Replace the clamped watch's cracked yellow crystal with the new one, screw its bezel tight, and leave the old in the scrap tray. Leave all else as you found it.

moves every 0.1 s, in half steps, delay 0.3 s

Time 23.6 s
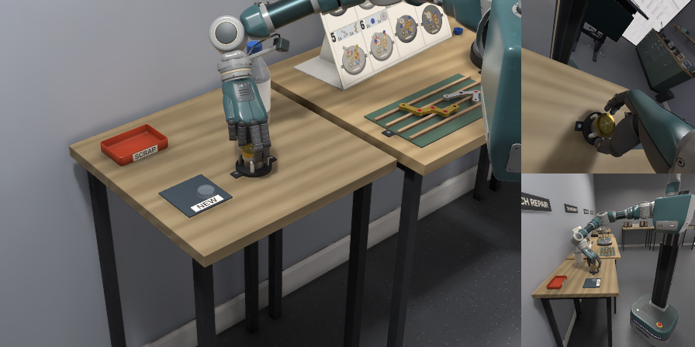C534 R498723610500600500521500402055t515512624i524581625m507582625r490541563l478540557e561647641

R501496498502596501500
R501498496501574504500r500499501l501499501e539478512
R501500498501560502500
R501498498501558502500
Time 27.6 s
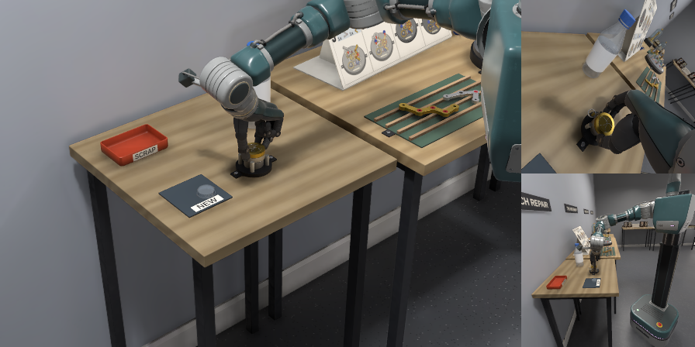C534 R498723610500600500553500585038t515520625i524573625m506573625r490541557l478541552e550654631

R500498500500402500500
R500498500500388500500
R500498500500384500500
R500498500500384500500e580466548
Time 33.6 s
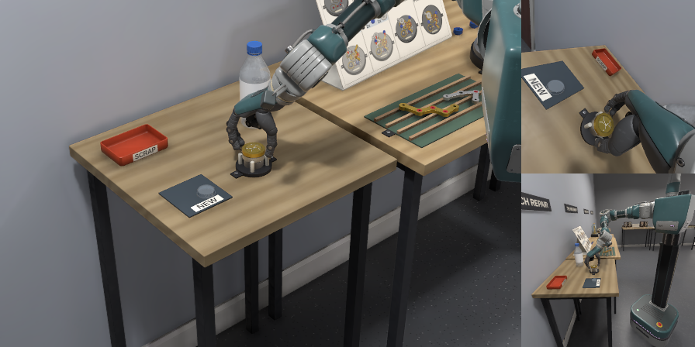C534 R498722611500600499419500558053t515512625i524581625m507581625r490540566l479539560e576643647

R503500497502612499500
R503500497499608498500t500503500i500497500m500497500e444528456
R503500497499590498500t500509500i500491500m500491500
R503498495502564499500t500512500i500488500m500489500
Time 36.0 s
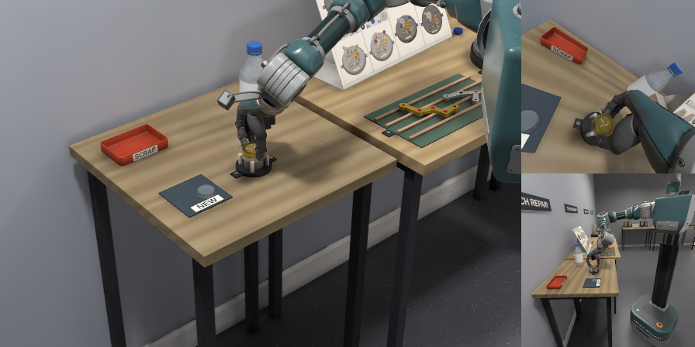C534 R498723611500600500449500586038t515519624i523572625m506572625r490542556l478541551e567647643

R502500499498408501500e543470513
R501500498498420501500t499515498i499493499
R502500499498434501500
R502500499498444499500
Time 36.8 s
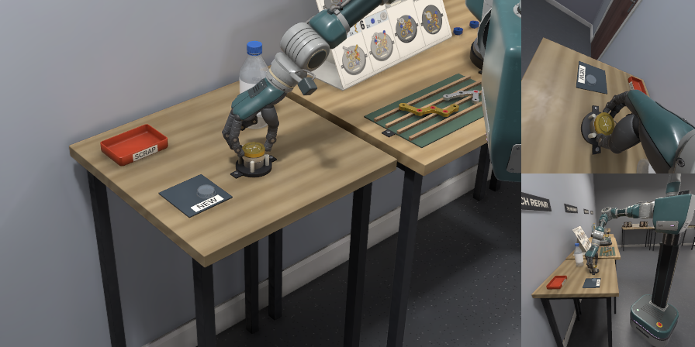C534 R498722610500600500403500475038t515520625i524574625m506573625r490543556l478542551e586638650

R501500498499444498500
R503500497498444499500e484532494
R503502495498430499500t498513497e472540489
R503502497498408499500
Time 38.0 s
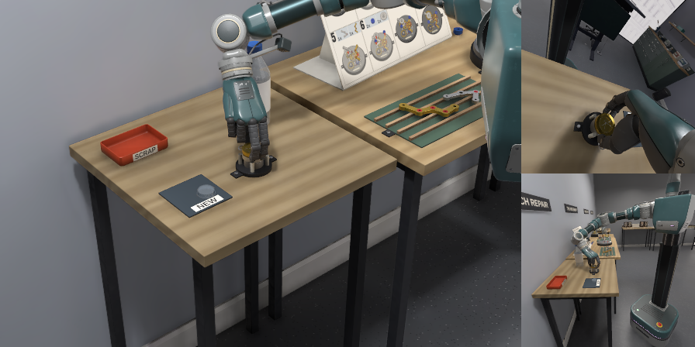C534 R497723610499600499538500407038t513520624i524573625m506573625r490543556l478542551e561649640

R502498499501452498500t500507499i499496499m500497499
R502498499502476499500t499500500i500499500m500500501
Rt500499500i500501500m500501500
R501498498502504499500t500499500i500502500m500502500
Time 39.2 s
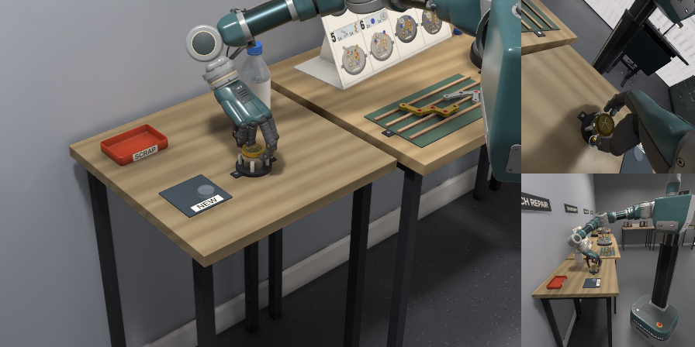C534 R498723610500600500569500428051t514513624i524580625m506580625r490541559l478541553e552648635

R501498498501608502500r500500502
R501498498502606501500r500500502e580478531
R501498498501598502500r500500502l501500501
R501498498501582502500e548474515
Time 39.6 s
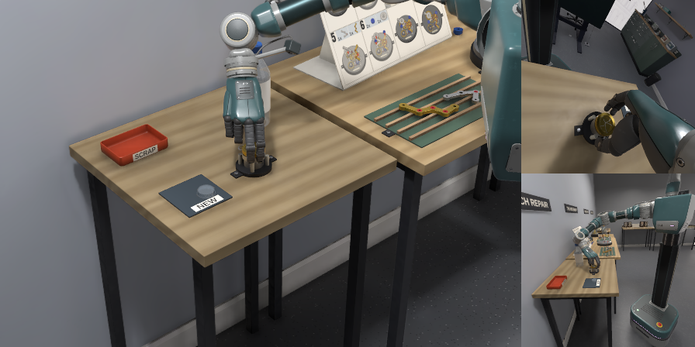C534 R497723611500600500500500400053t515513624i524581625m506581625r490540563l478540557e569646644

R501498498501570502500
R501498498502564501500l500499501
R501498498501560502500
R501498498501556502500
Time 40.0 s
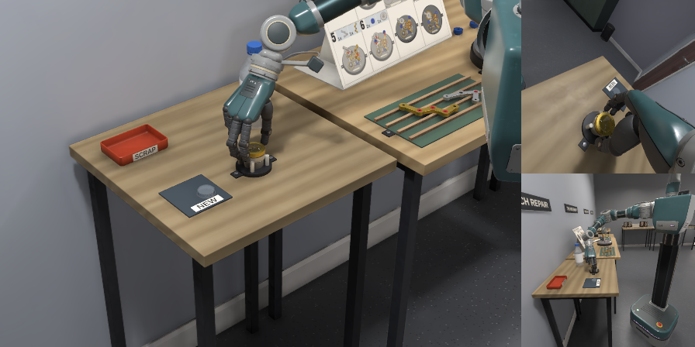C534 R498723611500600500436500423053t515513624i524581625m506581625r490540565l479540559e583642649

R501498498500554500500e507494502
R501498496500556500500
R499498496502560501500
R501498498502564501500
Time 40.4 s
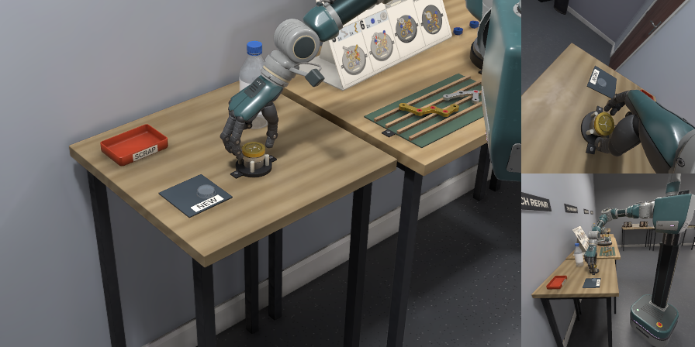C534 R497722611500600500412500453053t515513624i524581625m506581625r490540566l478539560e587639650

R500498500501570502500
R500498500501584502500
R499498498502598501500e439514484
R499496496502606501500
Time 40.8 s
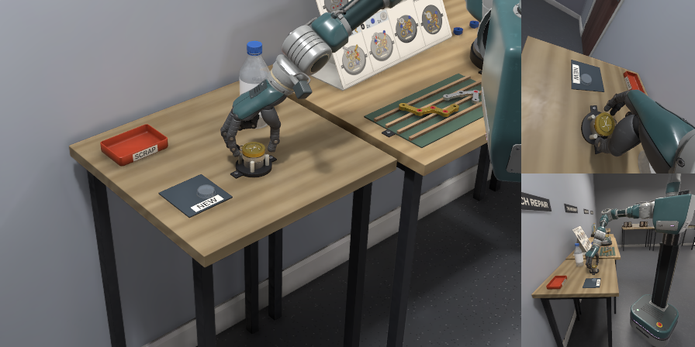C534 R498722610500600500400500497053t515513624i524581625m506581625r490540566l478539560e587641650

R499496498502608501500
R503500497502608501500
R503500497502608499500e420524460
R503500497502608499500
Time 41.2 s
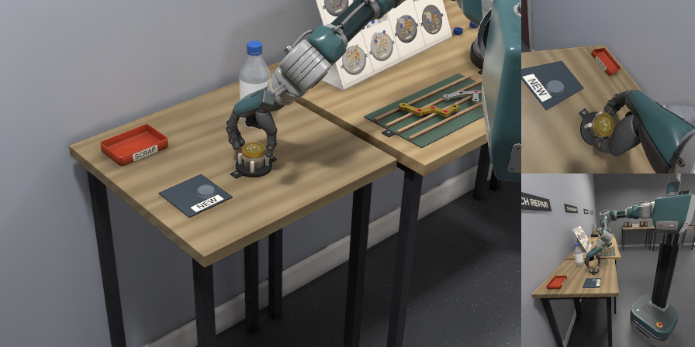C534 R497722610500600500419500559053t515513624i524581625m506581625r490540566l478539560e576644647

R501498498502604499500t500503500i500497500m501497500
R503500497499588498500t500509500i500492500m501492500e452522464
R503500497499566498500t500512500i500488500m500489500
R503498497500536500500t500504500i500498500m500498500l501500499
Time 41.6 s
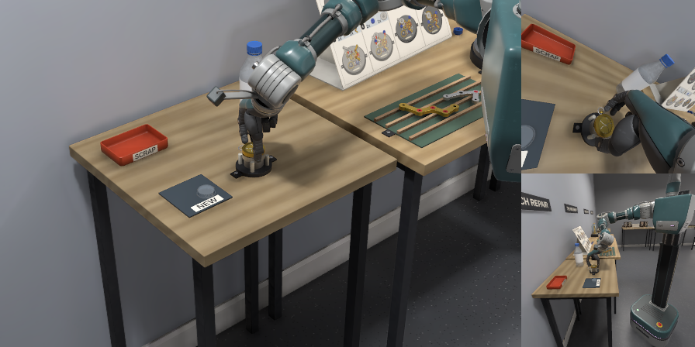C534 R497722611499600500484500599053t515513624i524581625m506581625r490540566l478539560e560650639

Rt501507499i499500500m500499499r500500498l501501498
R502498499500502500500t502513497i499497499m500497498r500500497l501500497
Rr500500497l501500497
Rt501515497i499492498m499493498r500500497
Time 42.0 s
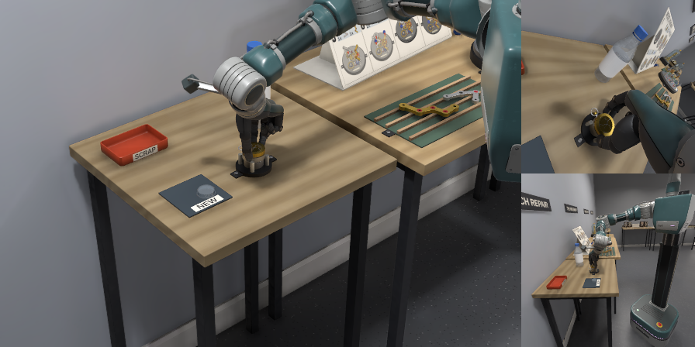C534 R498722611500600500532500595040t514518625i524573626m506574626r490540566l479539560e553653634

R502498499r500500497l500500498
Rm500493499r500500497l500500498
Ri500494499r500500497l500500498
R502498499500498500500r500501497l500501498
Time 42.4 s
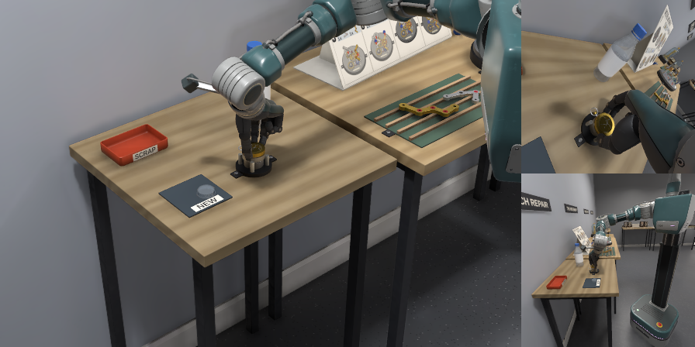C534 R498723610500600500533500595038t515520624i524573625m506573625r490540562l479539556e552654633

R502498499500484500500
R502498499500466500500
R502498501500434500500r500501498l500501498
R502498501500406500500e548474536
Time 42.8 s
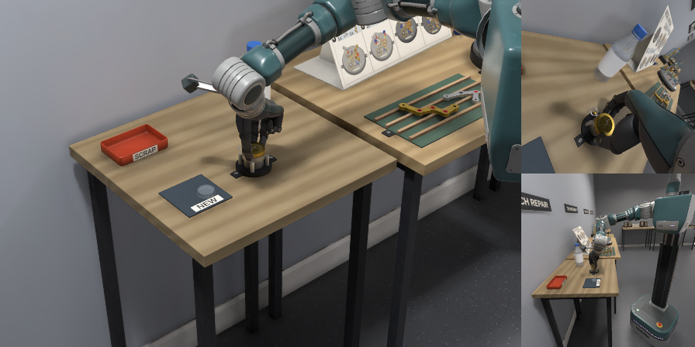C534 R498723610500600500531500595038t515520624i524573625m506573625r490540558l479540553e553654633

R500498500500392500500
R500500500500390500500r499502499l500501499
R500500500498390501500e585472542
R502500499498390499500
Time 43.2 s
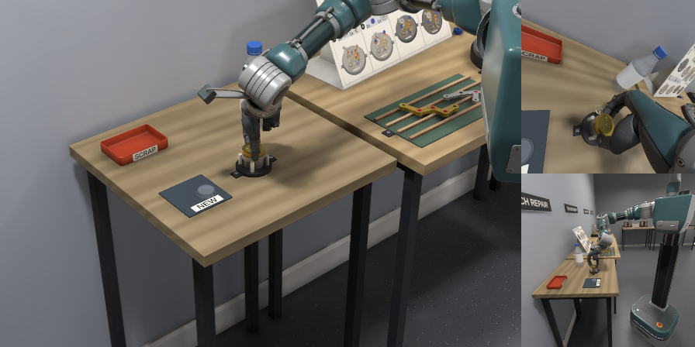C534 R498722610500600500480500598038t515519624i524573625m506573625r490541556l478541551e559650638

R502500499499388498500
R501500498500390500500
R502500499498404501500e554472516
R502500499498420501500
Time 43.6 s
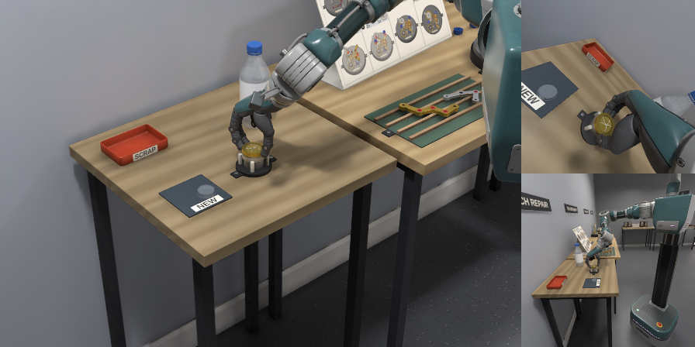C534 R498722610501600500417501555038t515519624i524573625m506573625r490543556l478542550e575645647

R502500499498430499500
R504500499498436499500
R502500499498442501500
R502502499498446501500
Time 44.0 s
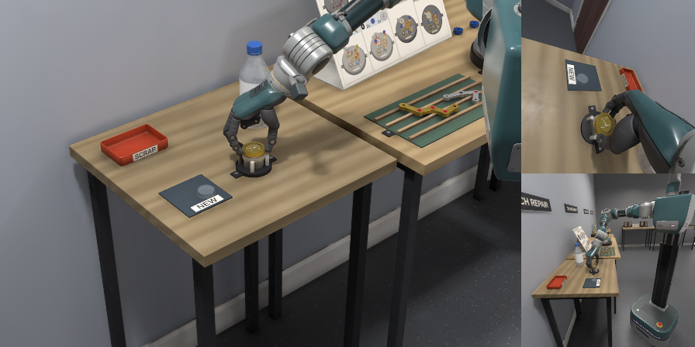C534 R498722610501600501400501499038t515520624i524573625m506573625r490543556l478542550e586640650

R501502498498448501500
R501500498498444501500
R503500497499440498500e486522496
R503502495499436498500e481538493
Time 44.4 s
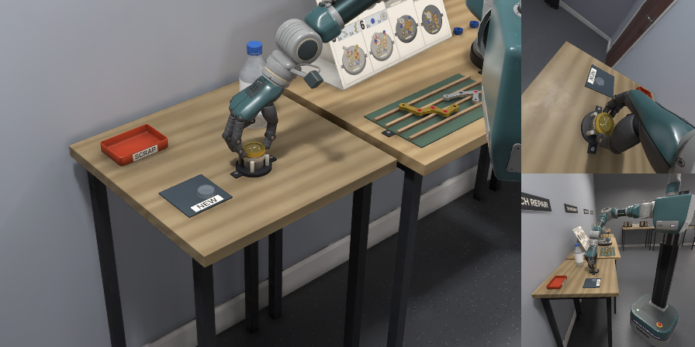C534 R498722610500600500411500454038t515520624i524574625m507573625r490543556l478542550e586638650

R503502495498430499500
R503502497498412499500
R503502495498398499500
R503500495498390499500
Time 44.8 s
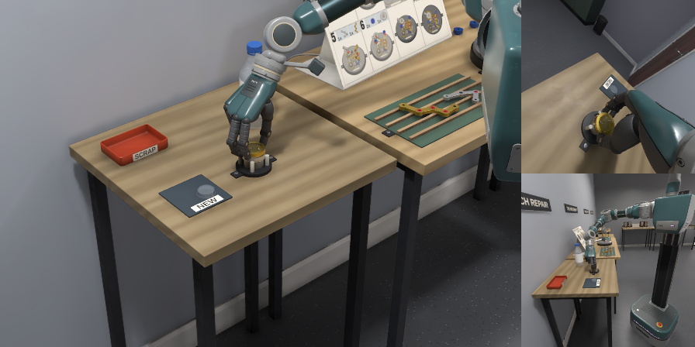C534 R497722611500600501439501421038t515520624i524574625m506573625r490543556l478542550e583642650

R503500497498388499500
R503500497499388498500e407516452
R503498495499390498500
R503498495501390498500e419496448
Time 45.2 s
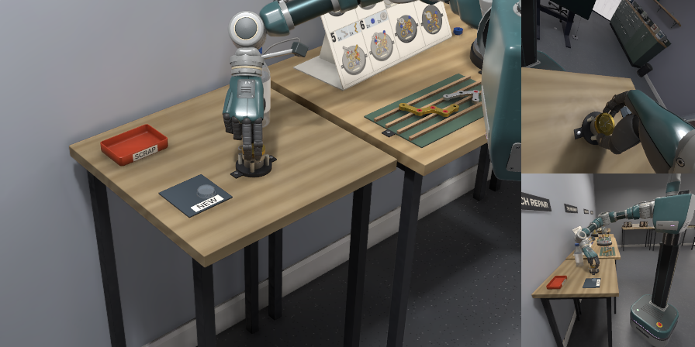C534 R497722611499600500506500400038t515520624i524574625m506574625r490543556l478542550e571647645

R503498497501396498500
R503496497501418498500
R503498497499446498500e468494476
R501498498499472498500
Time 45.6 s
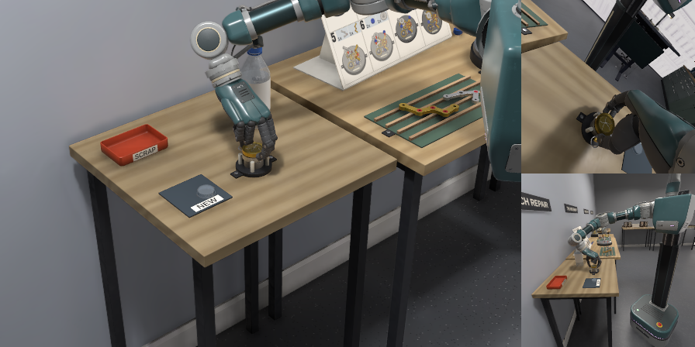C534 R497722610499600500575501434038t515520624i524573625m506573625r490543556l478542550e554649635

hold
hold
hold
R504496499
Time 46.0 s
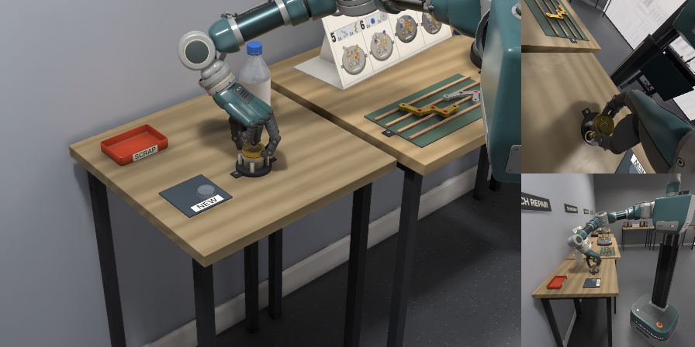C534 R498722610500600499593500463038t515520624i524573625m506573625r490543556l478542550e547647630

R504494499
R503490497
R503488497
R501486498
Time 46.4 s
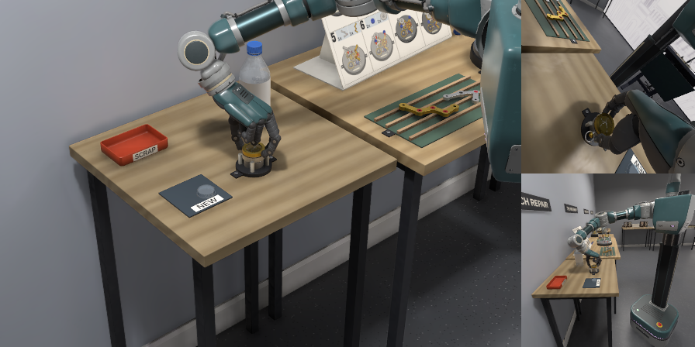C534 R498722610500600499593500463038t514520624i524573625m506573625r490543556l478542550e547647630

R501486498
R501490498
R501494498
Ri498494499
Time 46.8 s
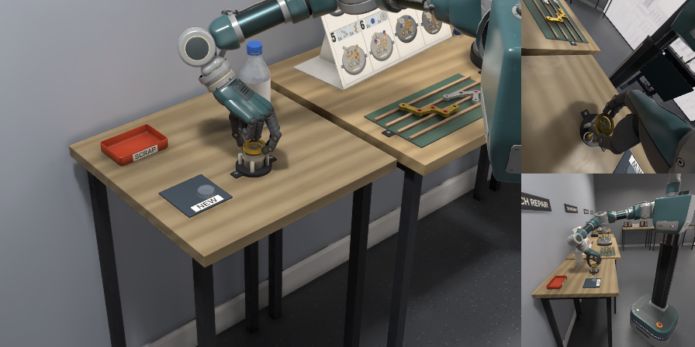C534 R498720610500600499593500463038t514520624i524573625m506573625r490543556l478542550e547647631

Rt501507499i499495500m500495499
Rt499491503i500503502m500502502r500498505l501498504
Rt499493502i501503501m500502501r500497510l501497509
Rt499492502i501502500m500503501r500498506l501498506
